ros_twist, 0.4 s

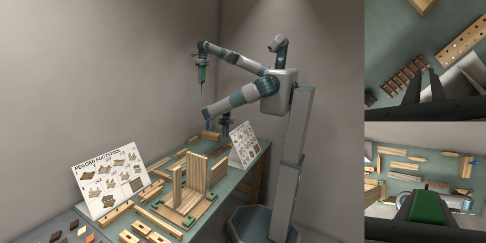R 571 143 628, 0 1 -100, -2 -100 -1, 42. L 451 -104 128, -4 2 -100, -54 -84 1, 20. Base. Camera -274 1532 823, 57 -77 -31, -80 -60 1

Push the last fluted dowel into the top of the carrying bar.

right_twist: {linear: {x: 0.000, y: -0.002, z: 0.000}, angular: {x: 0.01, y: 0.00, z: 0.00}}
right_gripper: {position: 0.032}
left_twist: {linear: {x: -0.033, y: -0.103, z: -0.069}, angular: {x: -0.02, y: -0.07, z: -0.04}}
left_gripper: {position: 0.020}
cmd_vel: {linear: {x: 0.000, y: 0.000}, angular: {z: 0.000}}
